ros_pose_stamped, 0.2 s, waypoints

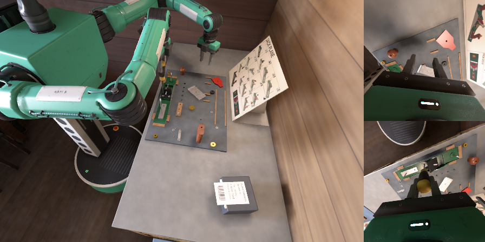R 418 179 223, 0 0 -100, 2 100 0, 28. L 585 424 144, 1 0 -100, 94 -35 1, 47. Base. Camera 694 -435 716, -15 57 -81, 95 31 4
right_pose: {position: {x: 0.4181, y: 0.1788, z: 0.2228}, orientation: {x: -0.011, y: -1.000, z: -0.002, w: 0.002}}
right_gripper: {position: 0.0285}
left_pose: {position: {x: 0.5848, y: 0.4238, z: 0.1442}, orientation: {x: 0.823, y: 0.569, z: 0.004, w: 0.001}}
left_gripper: {position: 0.0467}
base: {forward: 0.0000, left: 0.0000, turn_left: 0.000}

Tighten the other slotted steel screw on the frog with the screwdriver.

right_pose: {position: {x: 0.4180, y: 0.1780, z: 0.2210}, orientation: {x: -0.013, y: -1.000, z: -0.002, w: 0.002}}
right_gripper: {position: 0.0002}
left_pose: {position: {x: 0.5851, y: 0.4238, z: 0.1438}, orientation: {x: 0.823, y: 0.568, z: 0.005, w: 0.001}}
base: {forward: 0.0000, left: -0.0003, turn_left: -0.001}
